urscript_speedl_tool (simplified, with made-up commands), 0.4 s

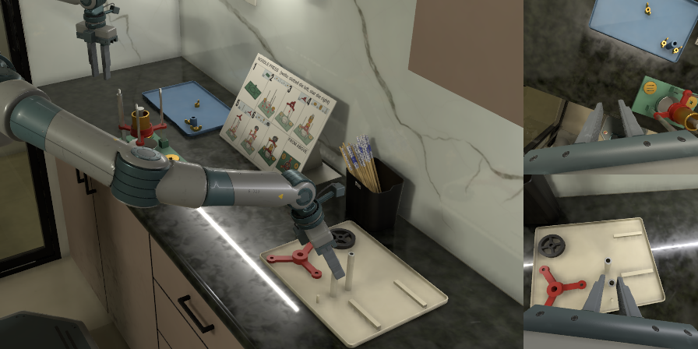R 186 1053 1311, 40 91 11, 26 0 -96, 27. L -511 943 2164, 0 100 1, 88 0 -48, 37. Base. Camera 1140, 1 52 85, 100 -1 0

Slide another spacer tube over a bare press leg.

right: speedl(in_tool([-0.007, 0.000, 0.010, 0.00, 0.00, 0.00]), a=5)
right: rq_move(201)
left: speedl(in_tool([0.000, 0.000, 0.000, 0.00, 0.00, 0.00]), a=5)
left: rq_move(182)
set_base([0.000, 0.000, 0.000])
